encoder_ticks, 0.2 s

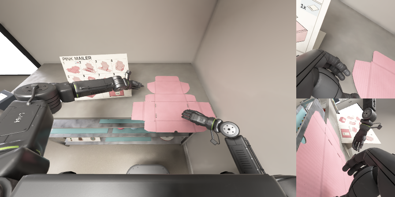R joints -23 31 13 122 81 -54 -82, 401 -237 909, 54 17 -82, 29 88 37, 50, tips 13 8 105, 18 70 106, 3 71 105, -10 71 102, -23 73 92. L joints 78 35 -103 85 52 -25 135, 634 49 960, 17 -87 -47, -78 -41 47, 33, tips 13 -16 104, 18 -62 105, 3 -63 105, -10 -63 102, -24 -65 92. Torso joints 786. Base. Head 0 52. Camera 129 -1 1450, 62 0 -79, 0 -100 0
1787,2405,2191,3432,2975,1436,1115,50,13,8,105,18,70,106,3,71,105,-10,71,102,-23,73,92,2939,2447,875,3013,2640,1767,3582,33,13,-16,104,18,-62,105,3,-63,105,-10,-63,102,-24,-65,92,786,0,0,2048,2048,2636

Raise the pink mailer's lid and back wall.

1744,2385,2160,3484,2897,1472,1026,50,12,8,105,18,70,106,3,70,105,-10,71,102,-23,73,92,2925,2435,871,2962,2770,1837,3560,34,13,-16,105,18,-62,105,4,-63,105,-10,-63,102,-23,-65,92,788,0,0,2048,2048,2636
